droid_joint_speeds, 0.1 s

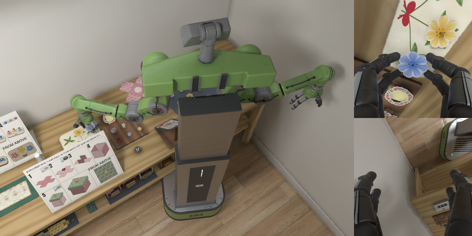R joints 90 -17 93 41 106 163 -74, 78 -608 253, 0 -1 -100, 0 100 -1, 126, tips 18 -74 147, 18 74 147, -18 74 147, -18 -74 147. L joints 76 0 39 63 135 128 -70, 190 623 57, 0 0 -100, 62 78 0, 45, tips 18 30 147, 18 -31 147, -18 -31 147, -18 30 147. Torso joints 771. Base. Camera -792 218 1602, 54 -7 -84, -12 -99 0

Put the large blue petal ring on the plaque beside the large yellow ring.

[0.00, -0.01, 0.01, 0.00, 0.00, 0.00, 0.00, 0.00, 0.000, 0.000, 0.000, 0.000, 0.000, 0.000, 0.000, 0.000, 0.000, 0.000, 0.000, 0.000, 0.00, 0.04, -0.04, -0.03, 0.03, -0.04, 0.03, 0.66, 0.000, 0.000, 0.000, 0.000, 0.000, 0.000, 0.000, 0.000, 0.000, 0.000, 0.000, 0.000, 0.000, 0.000, 0.000, 0.00]
